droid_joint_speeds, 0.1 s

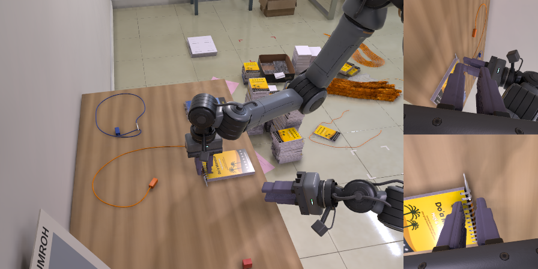R joints 12 15 5 90 44 -109 71, 464 -426 33, 0 0 -100, 85 -52 0, 18. L joints 39 16 -80 92 -5 -17 -46, 455 -204 110, 40 -85 -34, 15 -31 94, 20. Torso joints 449. Base. Camera 990 135 830, -51 -55 -66, -73 69 -1

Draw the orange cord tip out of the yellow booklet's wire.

[0.08, -0.04, -0.16, -0.06, 0.01, 0.02, 0.14, 0.80, 0.00, 0.00, 0.00, 0.01, 0.00, 0.00, 0.00, 0.78, 0.000, 0.000, 0.000, 0.00]
